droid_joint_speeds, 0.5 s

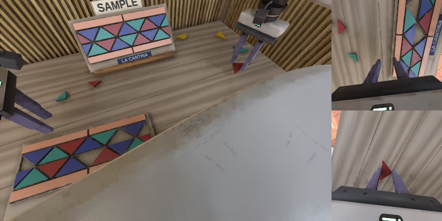R joints 75 94 -69 106 92 -96 -87, 346 -510 922, 0 -1 -100, 99 16 0, 40. L joints 102 41 -99 101 -81 88 -34, 460 183 921, -1 0 -100, -100 5 1, 44. Torso joints 317. Base. Camera 128 -35 1270, 44 -27 -86, -52 -86 0

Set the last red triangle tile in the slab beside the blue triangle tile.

[0.12, -0.40, -0.07, 0.65, 0.02, -0.05, 1.24, 0.99, -0.06, -0.20, 0.01, -0.38, -0.02, 0.01, 0.17, 0.66, 0.008, 0.000, 0.000, 0.000]
